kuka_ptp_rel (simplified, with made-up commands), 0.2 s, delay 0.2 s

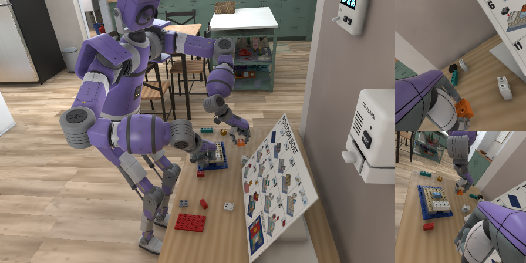R joints 79 70 -63 100 107 -60 -50, 456 -260 134, -7 3 -100, 35 94 0, 0, tips 21 44 80, 17 48 124, 6 43 74, -10 40 66. L joints 110 16 -118 99 42 -83 124, 511 43 51, 1 4 -100, -90 -43 -3, 15, tips 15 -26 124, 16 -67 125, 6 -45 62, -10 -43 55. Torso joints 416. Base. Camera 789 -979 761, -37 77 -52, 92 39 -7

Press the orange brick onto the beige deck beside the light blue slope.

L: PTP_REL {A1 -0.08, A2 -0.07, A3 0.00, A4 -0.17, A5 -0.03, A6 0.06, A7 -0.04}
L: GRIP(0.4)
